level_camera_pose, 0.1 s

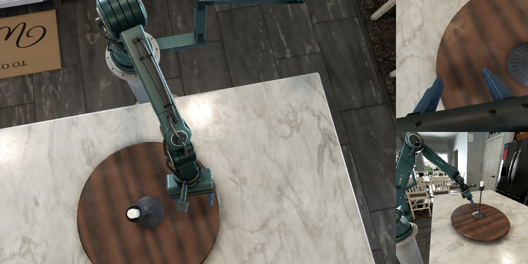R -3 912 16, 13 87 -48, -99 7 -14, 72. Camera 1906, 1 97 23, 100 -1 0
R499728254513587452401507486072

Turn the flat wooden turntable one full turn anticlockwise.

R500731251513586451401507486072
